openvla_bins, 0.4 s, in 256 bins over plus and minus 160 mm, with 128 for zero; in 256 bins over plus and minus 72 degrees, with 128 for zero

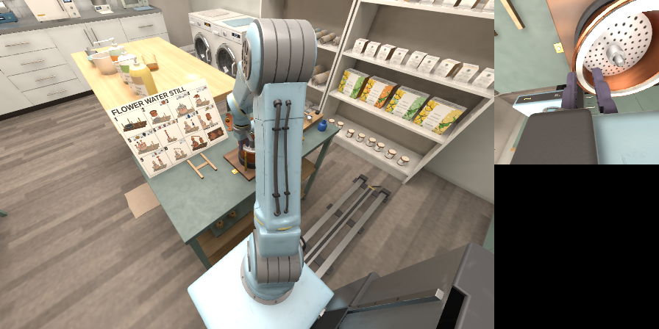R -20 -74 753, -1 66 75, 76 -48 44, 22. Base. Camera 643, 0 -66 -75

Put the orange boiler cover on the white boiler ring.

122 94 128 131 121 128 246 128 128 128
